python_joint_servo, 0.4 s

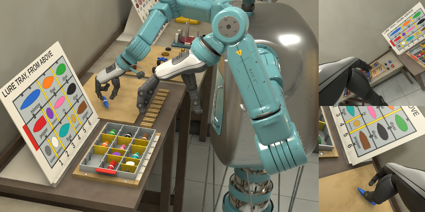R joints 96 52 -111 118 34 -65 70, 511 -239 58, 4 -22 -97, 98 19 0, 10, tips 15 29 124, 15 63 125, 6 43 74. L joints -4 78 75 118 95 -115 18, 309 475 389, 0 0 -100, -100 0 0, 96, tips 15 12 123, 21 -106 124, 4 -106 125. Torso joints 259. Base. Camera 352 1483 900, -2 -89 -45, -100 -1 5
right.servo_j([1.671, 0.908, -1.938, 2.064, 0.596, -1.143, 1.230])
right.gripper.move(0.010)
right.move_thumb(0.015, 0.029, 0.124)
right.move_index(0.015, 0.063, 0.125)
right.move_middle(0.006, 0.043, 0.074)
left.servo_j([-0.069, 1.354, 1.317, 2.064, 1.652, -2.005, 0.313])
left.gripper.move(0.096)
left.move_thumb(0.015, 0.012, 0.123)
left.move_index(0.021, -0.106, 0.124)
left.move_middle(0.004, -0.106, 0.125)
torso.move(0.259)
base.move(0.000, 0.000, 0.000)

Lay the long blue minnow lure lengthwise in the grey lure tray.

right.servo_j([1.658, 0.911, -1.941, 2.061, 0.582, -1.130, 1.227])
right.gripper.move(0.012)
right.move_thumb(0.015, 0.027, 0.124)
right.move_index(0.015, 0.065, 0.125)
right.move_middle(0.006, 0.043, 0.075)
